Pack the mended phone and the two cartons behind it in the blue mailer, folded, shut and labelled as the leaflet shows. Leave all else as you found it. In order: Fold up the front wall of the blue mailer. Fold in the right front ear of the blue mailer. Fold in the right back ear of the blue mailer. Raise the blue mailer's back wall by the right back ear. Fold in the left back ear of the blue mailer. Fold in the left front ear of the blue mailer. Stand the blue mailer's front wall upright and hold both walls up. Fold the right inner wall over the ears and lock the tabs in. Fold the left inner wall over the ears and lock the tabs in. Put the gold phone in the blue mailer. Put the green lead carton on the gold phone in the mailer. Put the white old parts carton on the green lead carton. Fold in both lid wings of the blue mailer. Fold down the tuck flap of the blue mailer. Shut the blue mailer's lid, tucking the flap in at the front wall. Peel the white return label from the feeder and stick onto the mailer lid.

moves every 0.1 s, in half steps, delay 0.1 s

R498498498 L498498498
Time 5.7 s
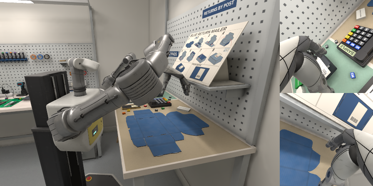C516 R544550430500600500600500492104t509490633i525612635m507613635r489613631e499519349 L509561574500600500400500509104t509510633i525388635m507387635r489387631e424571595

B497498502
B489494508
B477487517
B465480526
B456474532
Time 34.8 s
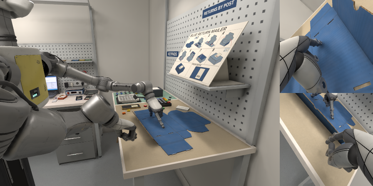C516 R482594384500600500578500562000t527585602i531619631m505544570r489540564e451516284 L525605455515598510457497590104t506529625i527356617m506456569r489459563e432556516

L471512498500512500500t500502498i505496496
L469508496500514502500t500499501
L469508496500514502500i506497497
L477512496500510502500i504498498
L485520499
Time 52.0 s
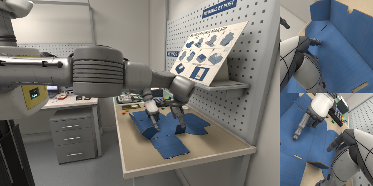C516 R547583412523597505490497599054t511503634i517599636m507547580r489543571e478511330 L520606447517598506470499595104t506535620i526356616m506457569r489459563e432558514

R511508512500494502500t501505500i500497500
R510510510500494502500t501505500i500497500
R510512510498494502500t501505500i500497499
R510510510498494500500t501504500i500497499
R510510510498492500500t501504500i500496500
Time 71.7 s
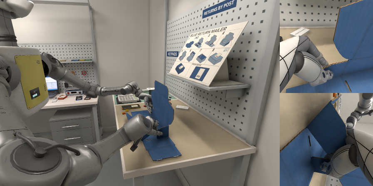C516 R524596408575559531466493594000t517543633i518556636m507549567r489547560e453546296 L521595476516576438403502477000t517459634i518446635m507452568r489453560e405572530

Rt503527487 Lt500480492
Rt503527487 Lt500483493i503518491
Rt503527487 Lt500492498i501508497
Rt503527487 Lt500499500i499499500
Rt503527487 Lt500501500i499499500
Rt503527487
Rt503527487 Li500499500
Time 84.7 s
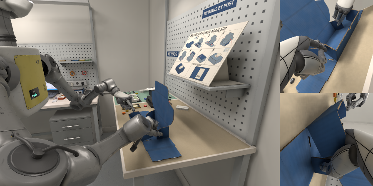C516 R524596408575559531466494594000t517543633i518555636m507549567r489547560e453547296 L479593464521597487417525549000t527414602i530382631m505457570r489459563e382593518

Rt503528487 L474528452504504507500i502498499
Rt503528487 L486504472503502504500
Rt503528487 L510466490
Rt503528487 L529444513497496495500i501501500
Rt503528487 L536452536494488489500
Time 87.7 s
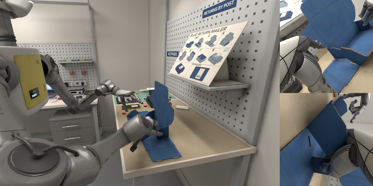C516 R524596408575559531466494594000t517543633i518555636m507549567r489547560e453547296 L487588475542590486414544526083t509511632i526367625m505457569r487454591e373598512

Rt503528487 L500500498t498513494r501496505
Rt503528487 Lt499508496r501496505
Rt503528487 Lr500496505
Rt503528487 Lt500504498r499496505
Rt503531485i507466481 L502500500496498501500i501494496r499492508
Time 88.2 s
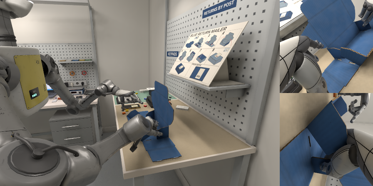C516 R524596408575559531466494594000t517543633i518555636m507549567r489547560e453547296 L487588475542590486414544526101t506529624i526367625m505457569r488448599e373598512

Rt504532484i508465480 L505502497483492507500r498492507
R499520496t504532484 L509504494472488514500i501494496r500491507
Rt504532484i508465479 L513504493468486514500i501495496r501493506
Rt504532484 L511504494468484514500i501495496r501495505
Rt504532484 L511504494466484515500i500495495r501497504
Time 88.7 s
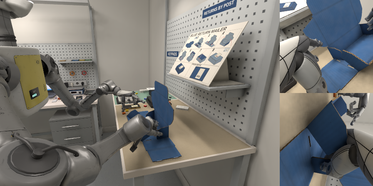C516 R524596408575559531466494594000t517543633i518555635m507549567r489547560e453547296 L489589473536589472409540511104t507528625i527360620m505457569r487436611e376600506

Rt504532484 L511506492466486515500i500495495r501498504e512514459
Rt504532484 L509506492468486514500i500495495r501498504e512512459
Rt504532484 L509506492468484514500r501498504e511512461
Rt504532484 L509508494468484514500i501495495r500497504
Rt504532484 L511506494468484514500i501495495r500497504
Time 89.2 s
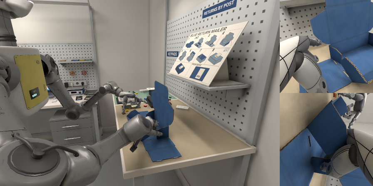C516 R524596408575558531466493594000t517543633i518555635m507549567r489547560e453547296 L491590471530582451405527487104t507528625i527356617m505457569r488432618e378603497

Rt504532484 L511508492468486514500i501495495r500497504
Rt504532484 L509508492466484515500r500497503e504502489
Rt504532484 L509508492466484515500i500495495r500497503e500498500
Rt504532484 L509508492468484514500i500495495r500496503e501500494
Rt504532484 L508510490468484514500i500495495r500497503e500504488
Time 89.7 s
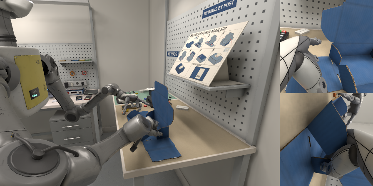C516 R524596408575559531466494594000t517543633i518555635m507549567r489547560e453547296 L494591468528568432405507469104t507528625i528353614m505457569r488427624e379604492

Rt504532484 L507516482471482510500i501495495r500497503e491506485
Rt504532484 L506524470484480501500i501495495r500497503e477510476
Rt504532484 L506526460495482495500i501496495r500496503e475512468
Rt504532484 L512516457r500496503e491506485
Rt504532484 L519506464i500498497r500496502e513496512
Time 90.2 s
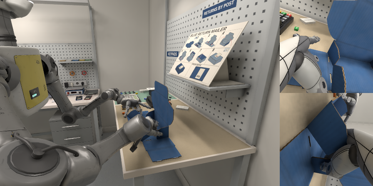C516 R524596408575558531466493594000t517543633i518555635m507549567r489547560e453547296 L496596461536557427411498454104t506529625i529348609m505457569r488420629e375606487

Rt504532484 L529502484502502500500i500496496r500497501e527486533
Rt504532484 L534500495500506500500t500504497r500498501e534484536
Rt504532484 L533500493500514500500t500504497i500498498
Rt504532484 L528500488498522502500t500503498i500502502r500499501
Rt504532484 L521500484497526507500t500499501
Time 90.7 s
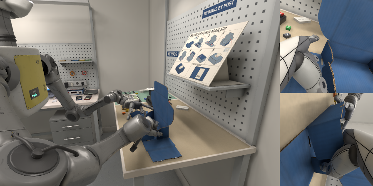C516 R524596408575559531466494594000t517543633i518555635m507549567r489547560e453547296 L503596457531557424408498461104t506535621i529346606m505457569r489417631e384601498

Rt504532484 L517500484496524513500t500497502i500499499r500499500
Rt504533484 L511504486495516515500t500497502
Rt504533484 L509508492497506515500r500498500
Rt504533484 L503518493498500511500t500496502i500500499r499496501
Rt504533484 L501524494r497495502
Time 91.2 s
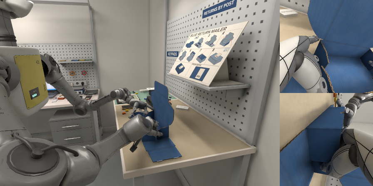C516 R524596407575559531466494594000t517543633i518555635m507549567r489547560e453547296 L505596455514557419404489475104t506533622i529346606m505457569r491418630e392596505

Rt504533484 L501524494i500502502r495495502
Rt504533484 Lt500497502
Rt504533484
Rt504533484
Rt504533484 Li499507507r496496502
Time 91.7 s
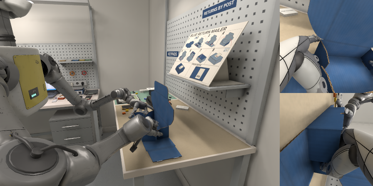C516 R524596407575558531466494594000t517543633i518555635m507549567r489547560e453547296 L506597455515557420404490475104t506534621i528348609m505457569r491419630e392596505

Rt504533484 Lt501495504i499505505r495495503
Rt504533484 Lt501493505i499508508
Rt504533484 Lt501494504i499508507r495494502
Rt504533484 Lt500501499i499510508r495492502
Rt504533484 Lt500504497i499513509r495491502
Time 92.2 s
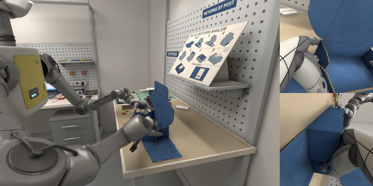C516 R524596407575558531466494594000t517543633i518555635m507549567r489547560e453547296 L506596455515557419404490475104t507527626i527358618m505457569r491419630e392596505

Rt504533484 Li500513509
Rt504533484 Li500514509r494489502
Rt504533484
Rt504533484
Rt504533484
Rt504533484
Rt504533484
R500518500t502522491i504476489
R500514500t500505498i501494498 L496526491
R500510500t500499500i500501500
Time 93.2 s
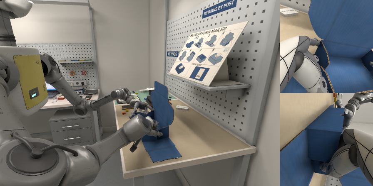C516 R523596407575559531466494594000t517542633i518555636m507549567r489547560e453546296 L506596455516557419404490474104t506533622i527361621m505457569r491421630e392596504

R500504500 L496528491
R500494500
R500488500t500499500i500500499
R496482499t500497499i500503499
R482468493t499492500i499510499m500499505r500498504
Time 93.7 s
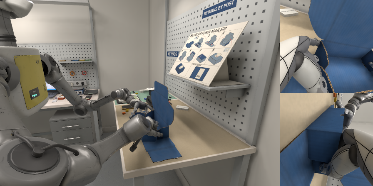C516 R523595407574560531466494594000t517540634i518557635m507549567r489547560e454545295 L506597455516557419404490474104t506533622i527362621m505457569r491421630e391597504

R471456487499502504500t498490501i498514500m500500505r500497507
R471450487495506515500t498489501i498513501m500499504r500497507
R478452492491508526500t498489500i499511500m500498505r500499506
R489458496490510533500t499493500i500507500m500498505
R493464497489512537500m500499504r500500502
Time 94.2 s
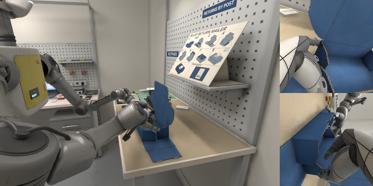C516 R517584405568569525471494596020t514525634i516575635m507547575r489543569e457529292 L506597455516557419404490474104t506533622i527362621m505457569r491421630e391596504

R497468495489514537500t500501500m500500502r500500501
R498468490487514537500t500501500m500500502r500500501
R502472479489512537500m500500502
R509478462491512534500m500501502
R517490433492512532500
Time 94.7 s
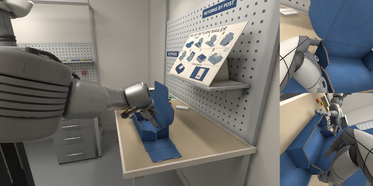C516 R516577401544589511484495599022t514524634i516578635m507546579r489544571e462504297 L506597455516557419404490474104t506533622i527362621m505457569r491421630e391596504

R525500411493512528500
R531506398497514527500
R532510392497514527500
R532510392497512525500
R530510396497510525500
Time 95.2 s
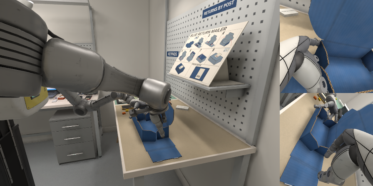C516 R521578376523597504496497600022t514524634i517578635m507547580r489544571e456499290 L506597455516557419404490474104t506533622i527362621m505457569r491421630e391597504

R528510407496510523500
R522508426498508519500
R513506461
hold
hold
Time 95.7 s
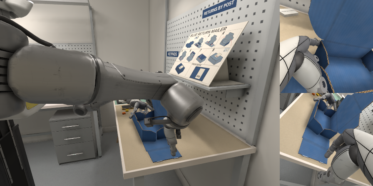C516 R526580358509600502503497600022t514524634i517578635m507547580r489544571e455502288 L506597455516557419404490474104t506533621i527362621m505457569r491421630e391596504

R500500502
hold
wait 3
Rt500501500i500501500
Rt502514500i500509501m500498508r500499503
Rt506536496i501539495m498517540r499502525
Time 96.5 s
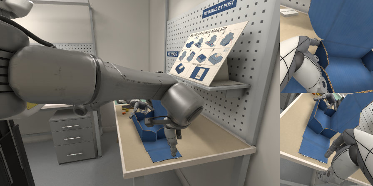C516 R526580358509600502503498600017t516532634i516585636m507545587r489543574e455502288 L506597455516557419404490474104t506533621i527362621m505457569r491421630e391597504

Rt511559483i505563479m495568554r496537555
Rt513563469i510556475m498613519r492594541
Ri510533478m500592489r493602506
Rt504518485i507513488r497566481
Rt501505496i503503497m501511490r499525482
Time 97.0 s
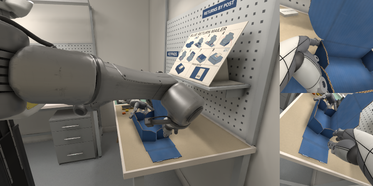C516 R526580359509600502503498600039t529600605i528652608m504659617r481647614e455502288 L506597455516557419404490474104t506533622i527362621m505457569r491421630e391597504

Rt500501499i502494506m501490507r500505496
Rt499496499i502482515m501433522r502463519
Rt499490499i503478517m501391490r506406509
Rt498488498i502477515m501406443r508395460
Rt499492497r505437434
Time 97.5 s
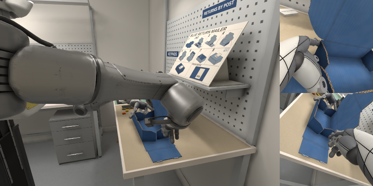C516 R526580358509600502503498600000t529596605i532629627m506549604r487556613e455502288 L506597455516557419404490474104t506533622i527362621m505457569r491421630e391597504

Rt499491498i500491504
Ri499494502m500500492
Rm500501494r500501496
R495502507498506502500m500502496e503488505
R479506529499520504500t500497500m500501497
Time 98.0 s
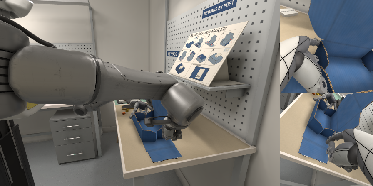C516 R526580359508600501504498600000t528589602i531618631m506543571r489541564e455501289 L506597455516557419404490474104t506533621i527362621m505457569r491421630e391597504

R465510548499532506500
R454512558500538508500t500498500
R452514558500540508500t500498500
R450520557502540508500t500498500
R449528553501540506500
